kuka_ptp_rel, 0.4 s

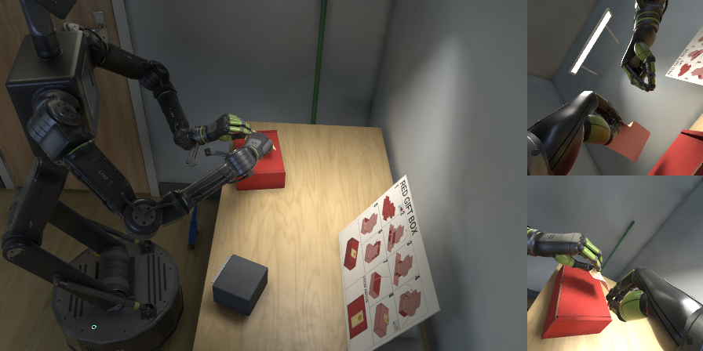R joints 45 42 -46 88 99 -42 -44, 569 -118 963, 24 43 -87, 46 74 50, 0, tips 16 43 123, 24 51 126, 6 49 125, -10 42 60, -21 40 55. L joints 49 23 -95 90 -71 -69 101, 561 -5 956, 96 -9 -25, -20 34 -92, 0, tips 15 -46 121, 22 -58 125, 4 -54 124, -10 -40 66, -21 -39 60. Torso joints 458. Base. Camera 348 -1225 1888, 16 73 -67, 98 -20 2

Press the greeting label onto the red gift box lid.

R: PTP_REL {A1 4.60, A2 -8.89, A3 -2.60, A4 -10.79, A5 -3.93, A6 -0.09, A7 -0.31}
R: GRIP(0.2)
L: PTP_REL {A1 0.25, A2 -0.01, A3 0.01, A4 -0.47, A5 0.03, A6 0.60, A7 -0.26}
